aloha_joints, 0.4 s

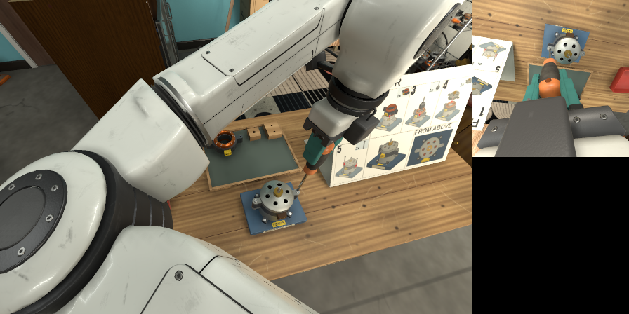R joints -55 82 80 118 -86 -102 96, 702 -18 265, 2 1 -100, -37 93 0, 31. Torso joints 488. Base. Head -12 56. Camera 512 181 578, 55 -11 -83, -20 -98 0
[-0.953, 1.428, 1.405, 2.060, -1.504, -1.783, 1.678, 0.33, 0.488, 0.000, 0.000, 0.000, -0.204, 0.973]

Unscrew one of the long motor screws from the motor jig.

[-0.955, 1.434, 1.418, 2.059, -1.509, -1.781, 0.751, 0.00, 0.489, 0.000, 0.000, 0.000, -0.203, 0.973]
